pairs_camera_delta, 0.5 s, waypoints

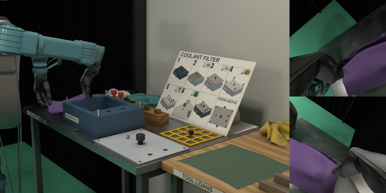R -279 -1 1976, 6 99 -13, -49 14 86, 0, tips 15 40 125, 22 50 126, 4 49 126. L -437 27 1858, 43 89 -17, 63 -43 -65, 0, tips 16 -41 123, 21 -55 125, 4 -56 124. Base. Camera 511, 0 -97 -24

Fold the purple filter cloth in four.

R: position x=-5 y=+5 z=+8 rotation rx=-1.7 ry=+0.2 rz=-0.9 grip=+1 thumb thumb_x=+1 thumb_y=+9 thumb_z=-3 index index_x=-1 index_y=-2 index_z=-1 middle middle_x=+0 middle_y=+0 middle_z=-1 | L: position x=-5 y=+5 z=+7 thumb thumb_x=-1 thumb_y=-4 thumb_z=-2 index index_x=-1 index_y=+4 index_z=-1 middle middle_x=+1 middle_y=+0 middle_z=+1 | base forward=+0 left=+0 turn_left=+0.0
